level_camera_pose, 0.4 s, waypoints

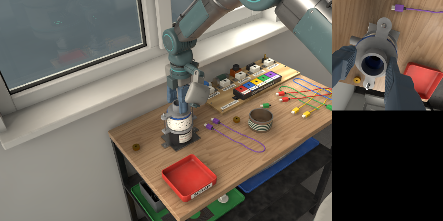R 7 630 821, -1 100 -1, 55 0 -83, 53. Camera 783, -5 61 79, 100 8 0
R502658455499600499555500417053

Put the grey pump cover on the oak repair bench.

R502658456499600499555500417053
